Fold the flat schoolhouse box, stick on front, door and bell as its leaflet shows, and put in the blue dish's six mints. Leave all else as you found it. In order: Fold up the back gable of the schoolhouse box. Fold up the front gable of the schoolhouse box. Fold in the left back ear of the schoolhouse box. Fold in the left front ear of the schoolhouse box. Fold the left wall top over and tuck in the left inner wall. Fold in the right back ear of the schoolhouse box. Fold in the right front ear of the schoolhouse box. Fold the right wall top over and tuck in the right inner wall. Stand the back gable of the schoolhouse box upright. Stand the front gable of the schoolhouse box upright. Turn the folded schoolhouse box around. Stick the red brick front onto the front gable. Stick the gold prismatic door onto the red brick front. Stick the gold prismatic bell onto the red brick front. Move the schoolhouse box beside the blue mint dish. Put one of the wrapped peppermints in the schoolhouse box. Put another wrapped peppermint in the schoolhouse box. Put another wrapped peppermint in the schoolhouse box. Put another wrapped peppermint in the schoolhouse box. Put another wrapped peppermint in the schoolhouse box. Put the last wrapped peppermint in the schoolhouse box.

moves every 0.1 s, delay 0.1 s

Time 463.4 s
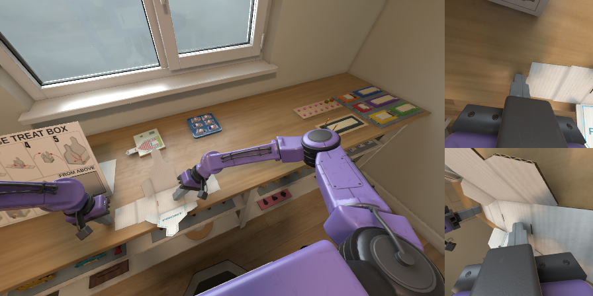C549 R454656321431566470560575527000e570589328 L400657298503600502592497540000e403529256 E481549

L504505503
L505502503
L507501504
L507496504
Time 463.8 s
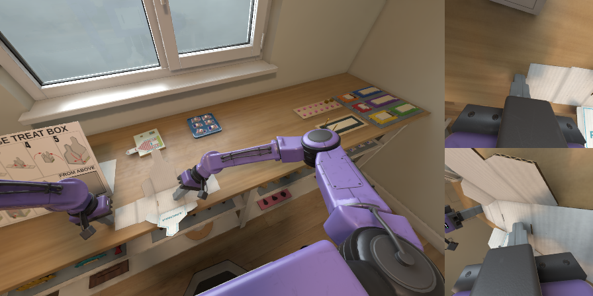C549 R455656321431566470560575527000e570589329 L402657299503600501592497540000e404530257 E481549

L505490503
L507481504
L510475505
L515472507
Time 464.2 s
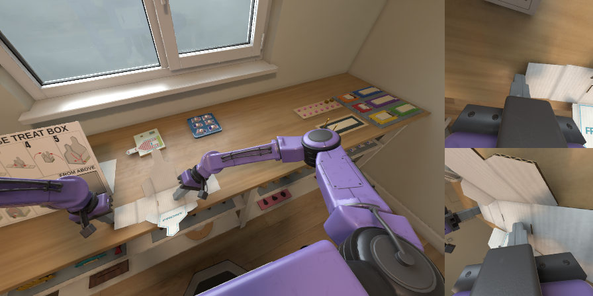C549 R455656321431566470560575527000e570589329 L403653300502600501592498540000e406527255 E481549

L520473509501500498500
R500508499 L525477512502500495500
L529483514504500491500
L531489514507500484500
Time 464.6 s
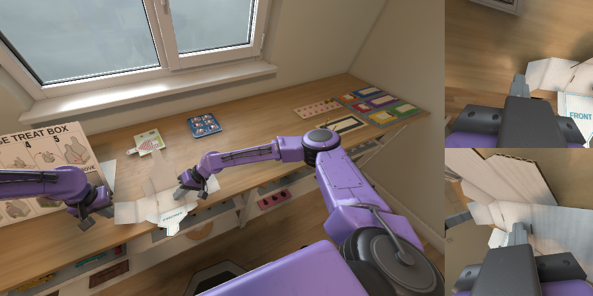C549 R455656321431566470560575527000e570589329 L408644302505600502591495540000e407522251 E481549

L529494514510500477513
L525499512512500470500
L519503509514500466532e425554453
L514502508515500464500e426568447
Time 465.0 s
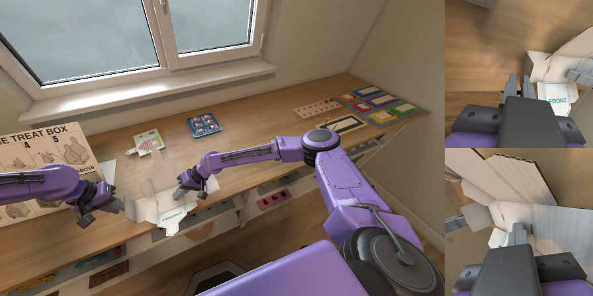C549 R454655320431566470560575527000e570589328 L416642305531594513586467538032e392530240 E481549

L512505506516500463517e434580448
L512510506516500463500
L511514506516499464512
L509514505514499467500
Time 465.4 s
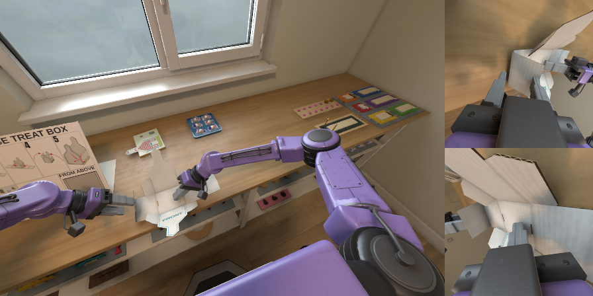C549 R455656321431566470560575527000e570589328 L421644307564572527566431529061e374555226 E481549

L507512504512499472506
L507508505510499478500
L509504506508499482500
L511501507507499486500
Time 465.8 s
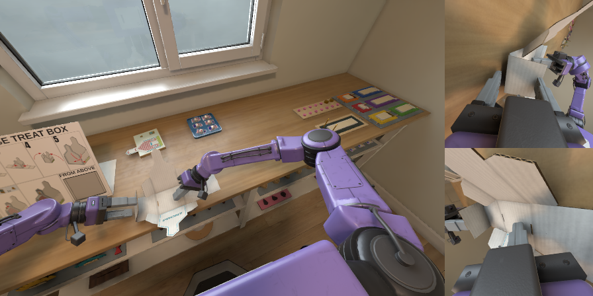C549 R455656321431566470560575527000e570589328 L423647308580549535545413520067e370570223 E481549

L512500506505499488500
L509500505504500491500
L505500503502500495500
hold
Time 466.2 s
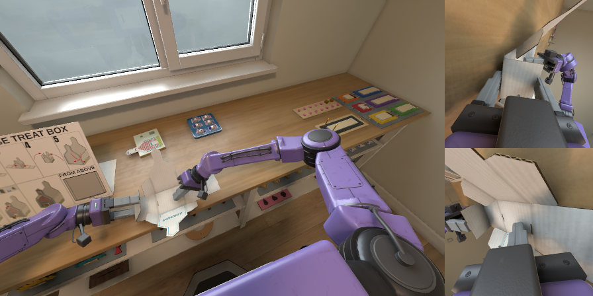C549 R455656321431566470560575527000e570589328 L426647310585538537535407515067e370574225 E481549

hold
hold
L504498503498500503490
L509495505497500506478
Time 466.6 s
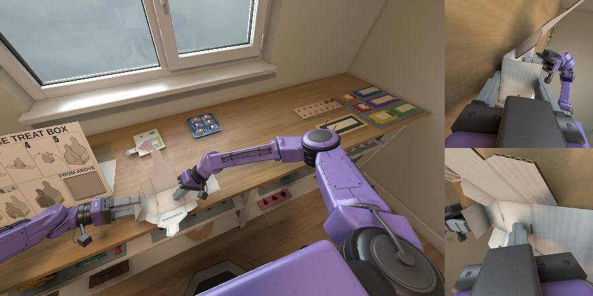C549 R455656321431566470560575527000e570589328 L426647310585538537535407515059e370574225 E481549

L517491508497500507500
L523489510498500504496
L527491512500500499500
L528494513502500495504
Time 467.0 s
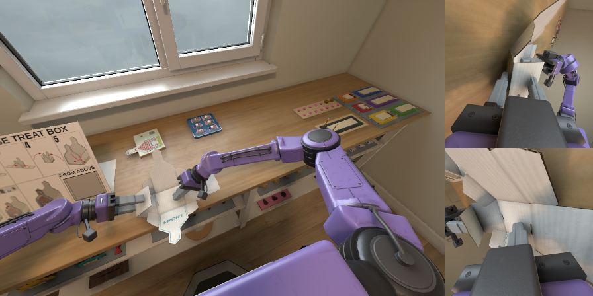C549 R455656321431566470560575527000e570589328 L432644313582543536540410517041e371570227 E481549

L526499512503500494500
L522504510502500495500
L514507507501500497497
L508510505
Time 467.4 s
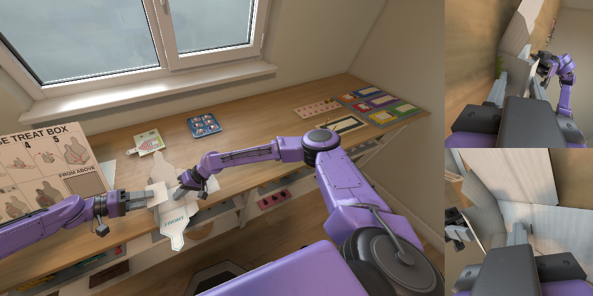C549 R455656321431566470560575527000e570589328 L439644316584538537535408515044e371573232 E481549

L503511503
L501514502
L501517502
L501518501
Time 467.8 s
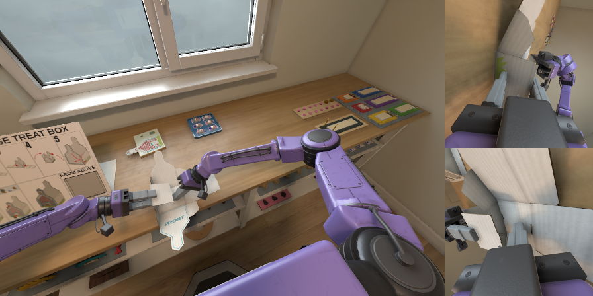C549 R454656321431566470560575528000e570589329 L440645317585537538534407514048e371574234 E481549

L501518501499499500497
hold
hold
L503510502499500501500
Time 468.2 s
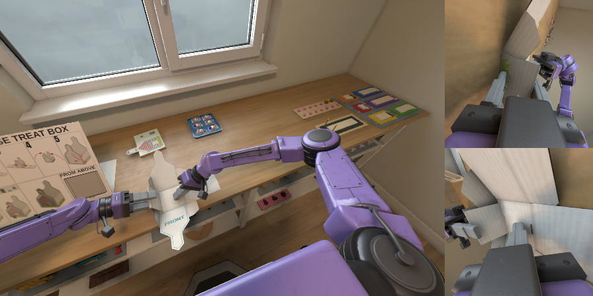C549 R455656322431566470560575528000e570589329 L439647316585536538533407514050e372575234 E481549

L503510502499500501505
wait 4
L502504502498500503500
L502497502497500506490
L501491501494500512500
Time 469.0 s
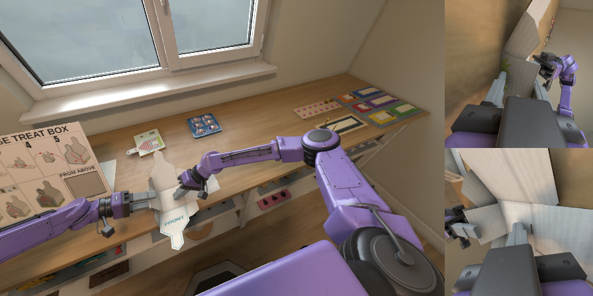C549 R455656321431566470560575528000e570589329 L439647316584538538535407515048e371574234 E481549

L501485501491501519500
L501484501488501526500
L500487501486500533492
L499494502484500537500
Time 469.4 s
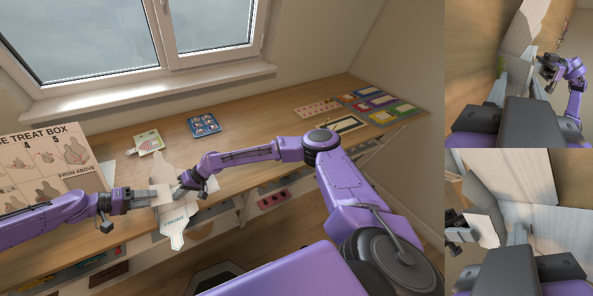C549 R455656321431566470560575527000e570589329 L440643316575557533552418523041e375557238 E481549

L498499502484499539496
L497503502483499540500
L496505502484499540493
L495508501484500539500
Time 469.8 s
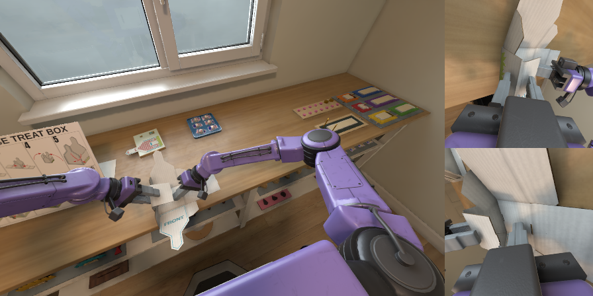C549 R454656321431566470560575527000e570589328 L440643316546587520579450535027e400531254 E481549

L495512500484500537492
L495520498487500532493
L496526496490500525500
L498530494494500516500
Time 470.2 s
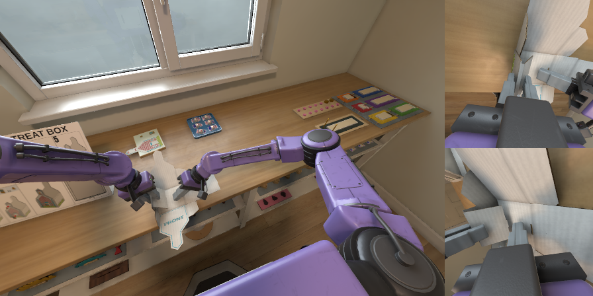C549 R454656321431566470560575527000e569589328 L439646315510599504591489540020e431524266 E481549

L499528494497500508497
L500520496
L499512498499500501492
L499506499
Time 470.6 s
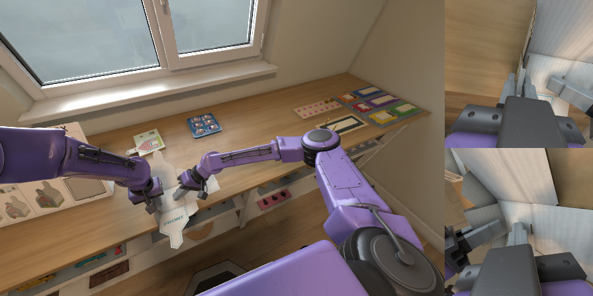C549 R454656321431566470560575527000e570589328 L440654313501600501591499540013e438527270 E481549

L499505499499500500495
hold
L500504500500500500496
L500506500
L500508500
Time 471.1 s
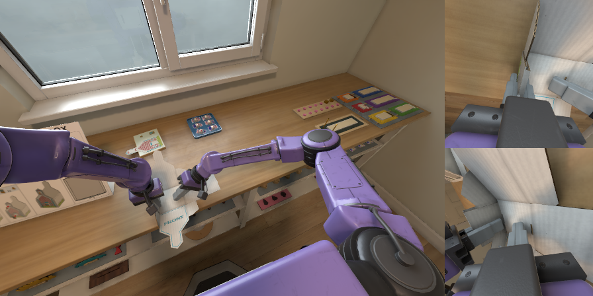C549 R454656321431566470560575527000e570589328 L439654313500600500591500541010e438527270 E481549

L500511500
L500513500
L500515500
L500516500
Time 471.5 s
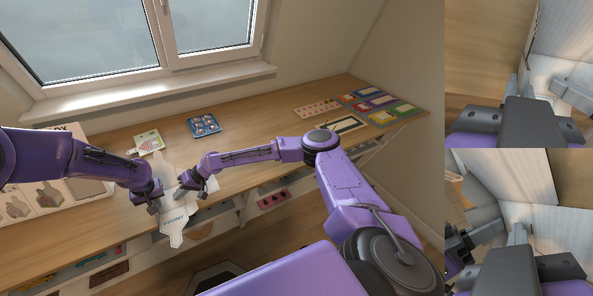C549 R454656321431566470560575527000e569589329 L439655314499600501591500541011e438528271 E481549

hold
hold
hold
hold
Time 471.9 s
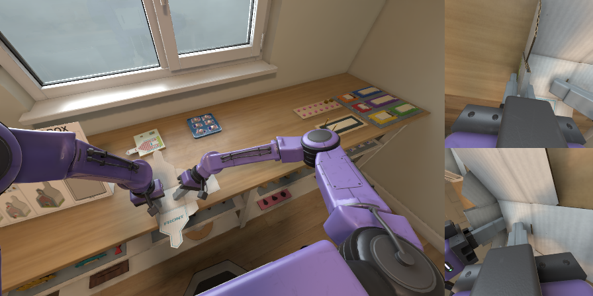C549 R454656321431566470560575527000e569589329 L439656314500600501591500541011e438529272 E481549

hold
L500511500499500500506
R501507500 L499512500499500500510
R503502501500500496500 L499511500499500501504
R499501502500500500500 L499501502500500500500
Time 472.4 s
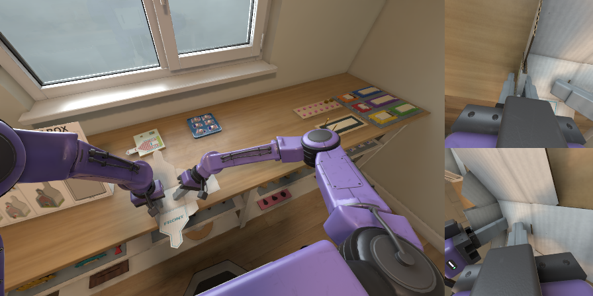C549 R455656321431566470560575527000e570589329 L439657313500600500591500540020e438529272 E481549

hold
L498501501500500501503
hold
hold
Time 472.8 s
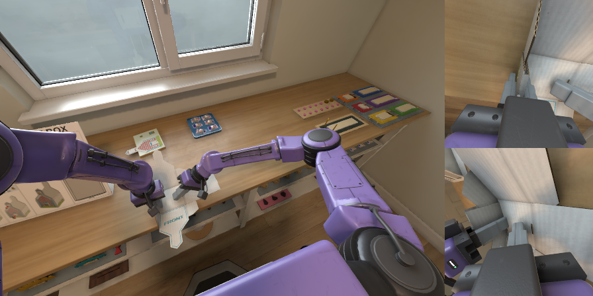C549 R454655321431566470560575527000e570589328 L439657313500600500591500540019e439529271 E481549

L499502500
L499503500499500501500
L499504500
L499505500
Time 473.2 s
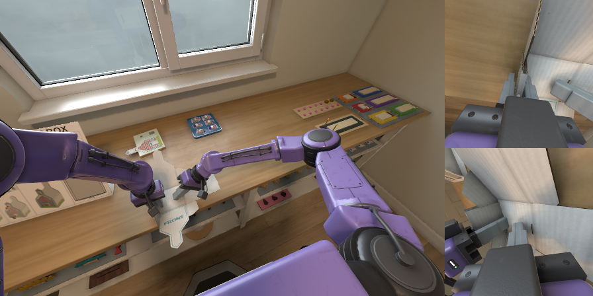C549 R454655321431566470560575527000e570589328 L439657313499600500591501540019e439529272 E481549

L499506501499500501500
L499507501
hold
hold
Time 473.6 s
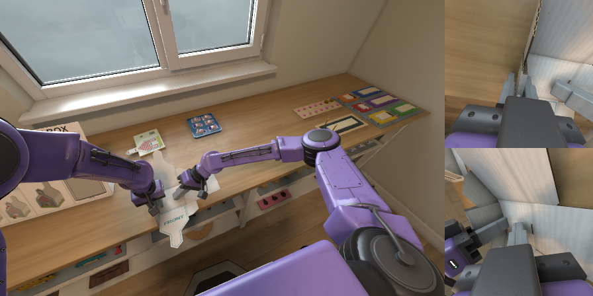C549 R454655321431566470560575527000e570589329 L439657313499600500591501540019e439530272 E481549

hold
R506499505501500496500
R515495511503500491500
R530494522505500487500
R540494533506500485500e514473500
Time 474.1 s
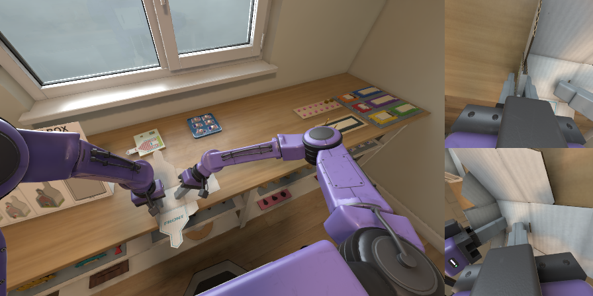C549 R458654323435571472565571529000e571584329 L439657313499600500591501540019e439529272 E481549

R542498544506500485500e516481498
R536501552505500487500
R519502561503500491500
R502503567502500494500
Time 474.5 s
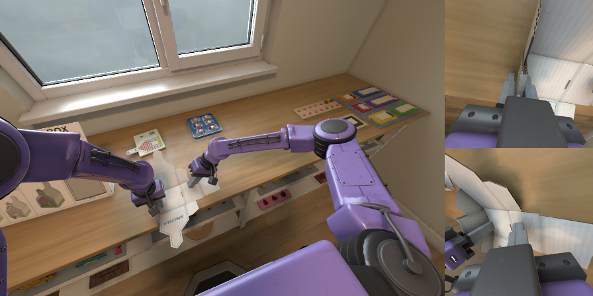C549 R469654338446581476574559533000e574580329 L439658313499600500591501540019e439530272 E481549

R484504568
R471506563e447518505
R460506547
R453505529
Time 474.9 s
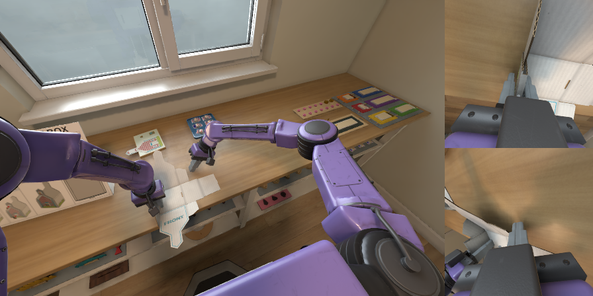C549 R463655357448582476575557533000e560584330 L439657313499600500591501540019e439529272 E481549

R451501508
R454495491
R466486479
R481478474
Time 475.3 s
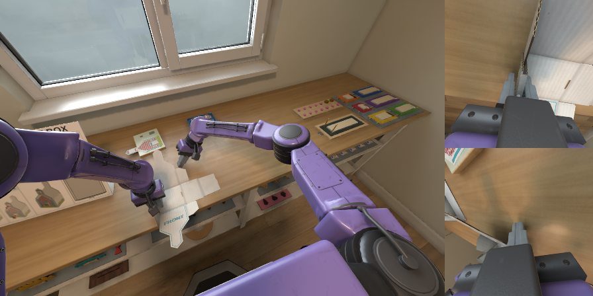C549 R449654357448582477575557534000e547585329 L439657313499600500591501540019e439529272 E481549

R498477477e515483504
R512481485
R524492498
R535501512
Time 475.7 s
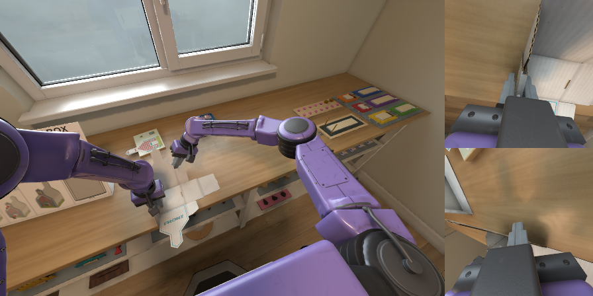C549 R451648351448582478575557534000e553580330 L439657313499600500591501541019e439530272 E481549

R541508522
R540510524
R529509518
hold
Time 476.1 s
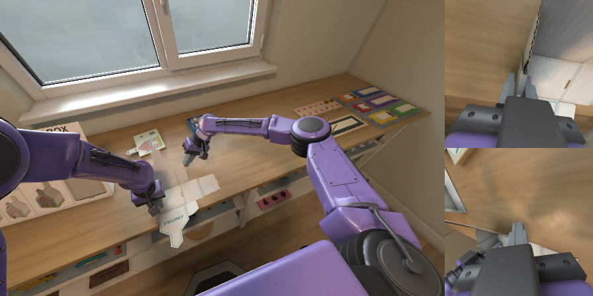C549 R463650358448582477575557534000e561580330 L439657313499600500591501540019e439530272 E481549

hold
hold
hold
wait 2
R499502502
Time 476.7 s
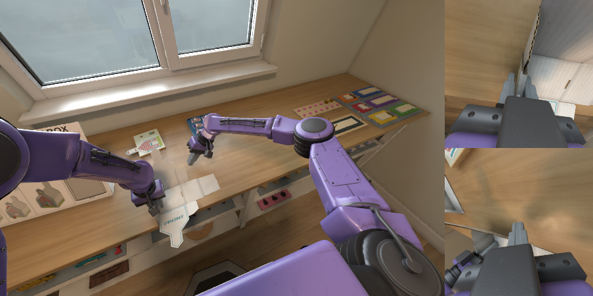C549 R464650359448582477575557534000e562581330 L439657313499600500591501540019e439530272 E481549

R499502503
hold
R499502502
hold
hold
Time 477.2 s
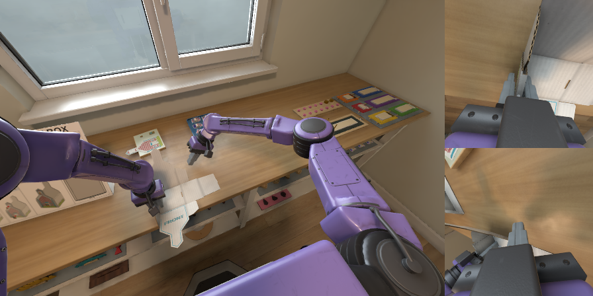C549 R464650359448582477575557534000e561581330 L439657313499600500591501540019e439530272 E481549

R500507494e503505500
R499512487499499500500e505506499
R496515480e505507499
R493513478
R493509476
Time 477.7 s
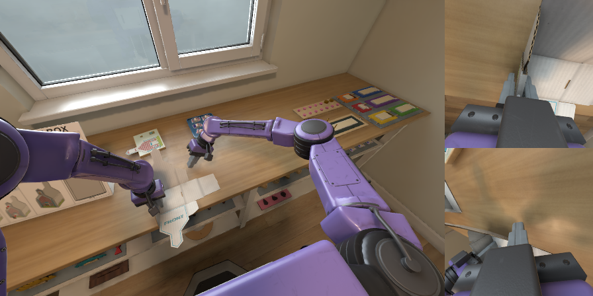C549 R464653355448582476575557534000e562582330 L439657313499600500591501540019e439529272 E481549

R495504475
R498499474
R500495473
R497493471
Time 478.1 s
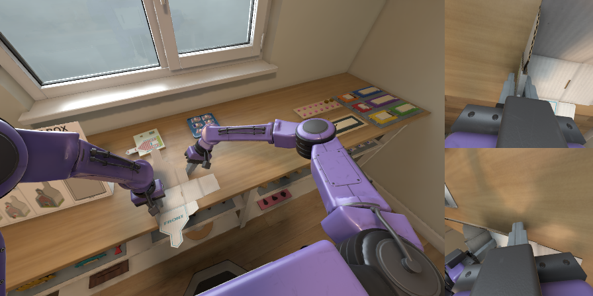C549 R463654347448582477575557534000e564580330 L439657313499600500591501540019e439529272 E481549

R494491471
R492492472e503491501
R495494474e504493501
R508499477e515496498
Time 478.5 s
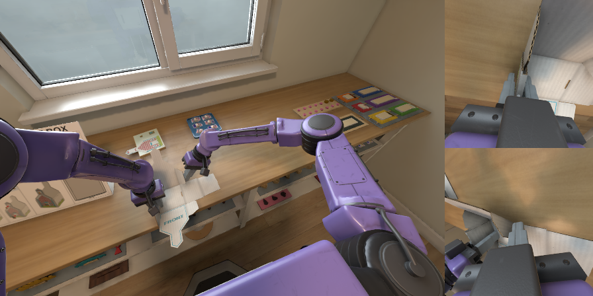C549 R462651338448582477575557534000e566577330 L439657313499600500591501540019e439529272 E481549

R524502479
R541505475
R549507469
R549507460e548493486
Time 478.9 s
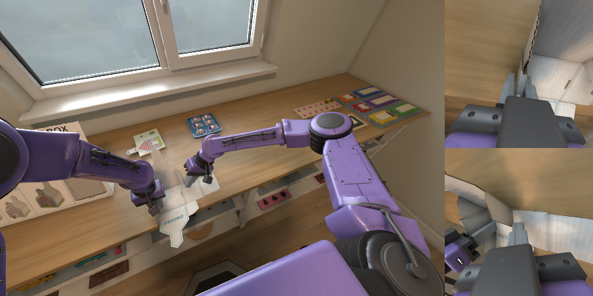C549 R469652331448582477575557534000e576575328 L439657313499600500591501540019e439529272 E481549

R543508453e544496485
R533507450
R523507451499500500500
R511506458 L499507500
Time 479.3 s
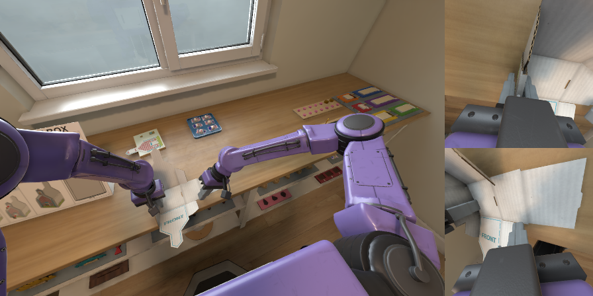C549 R482654317448582477575557534000e587573324 L439657313499600500591501540019e439529272 E481549

R501506468
R491504484
R485503499
R483500513
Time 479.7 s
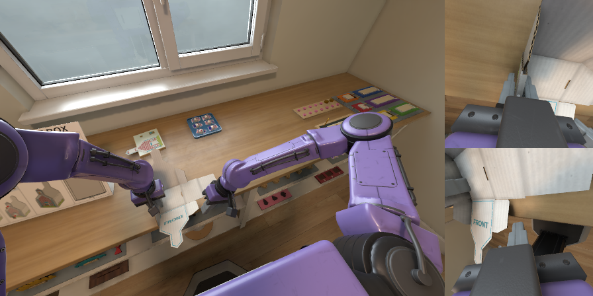C549 R483655307448582476575557533000e586572325 L439657313499600500591501540019e439529272 E481549

R483499522e488506505
R482495524e487503505
R478492523e486504505
R475488518e481498506
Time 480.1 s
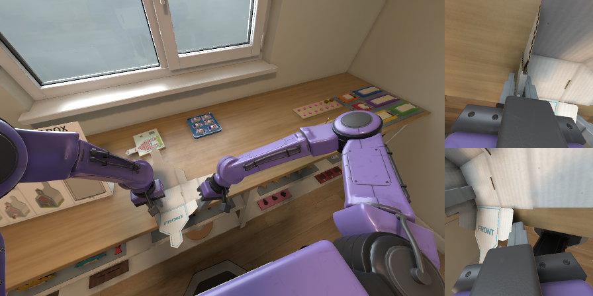C549 R478654312448582476575557533000e581573327 L439657313499600500591501540019e439529272 E481549

R473488514
R475488514501500499500
R482492517501500498500
R497495527503500494500
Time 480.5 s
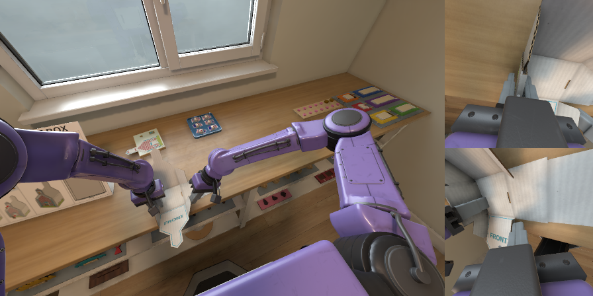C549 R471651317448582476575557534000e575571328 L439657313499600500591501540019e439529272 E481549

R514497537504500490500 L499507500499500501504
R533501544507500484500e503486498 L498507500
R547505546509500479500e506480496 L498507499
R557509544512500474500e502477496 L497507499
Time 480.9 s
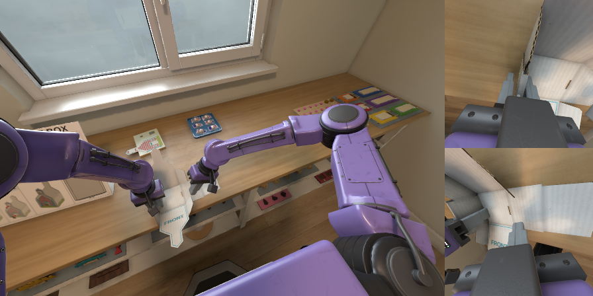C549 R475650327458588480581547536000e575568328 L439657313499600500591501540022e440529272 E481549

R561512541513500470500e495476497 L496507499499500501508
R558512536513500471500 L494507498
R550511530511500474500 L495507498499500500508
R535508520508500482500 L494507498
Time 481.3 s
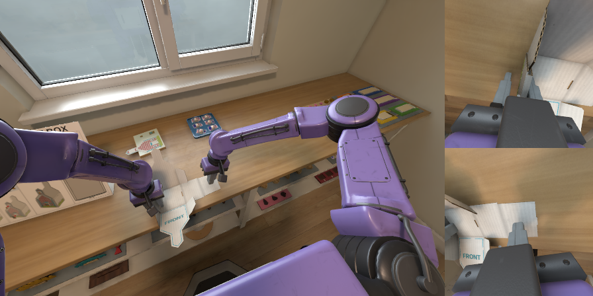C549 R493653339485599493590517541000e574561327 L438657313498600499591502540037e439529272 E481549

L496507498500500500504
hold
R502501502 L497507499
hold
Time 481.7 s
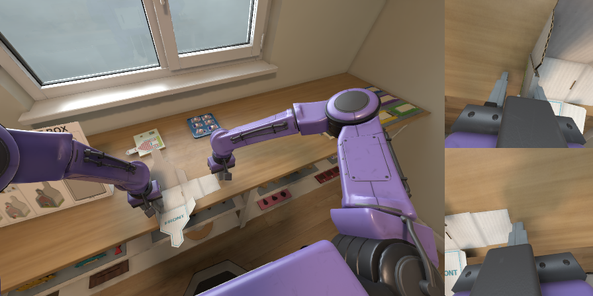C549 R499654343496600498591504541000e572559327 L437657312500600500592500540042e437529272 E481549

hold
R499501501
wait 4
R498501500
hold
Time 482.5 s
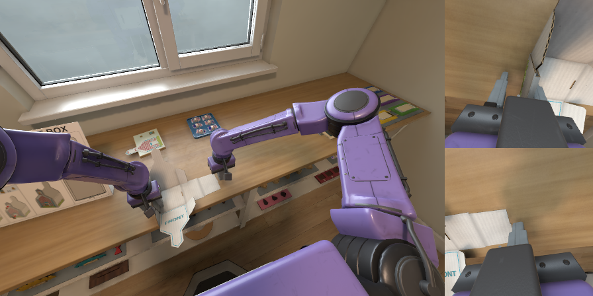C549 R499654343497600499591504541000e572559327 L437657312500600500592500540042e437529271 E481549

hold
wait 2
R499504501
R499507500
R498511500
